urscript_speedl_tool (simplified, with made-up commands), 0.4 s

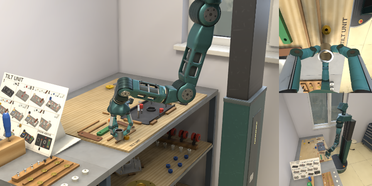R -90 782 1742, 0 100 -1, 43 0 -90, 32, tips 0 -24 152, 21 12 152, -22 13 152. Base. Camera 1629, 0 33 95, 100 0 0

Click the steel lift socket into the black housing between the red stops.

speedl(in_tool([0.021, -0.224, -0.046, -0.01, 0.00, 0.56]), a=5)
rq_move(226)
set_thumb([0.000, 0.000, 0.000])
set_index([0.000, 0.000, 0.000])
set_middle([0.000, 0.000, 0.000])
set_base([0.000, 0.000, 0.000])
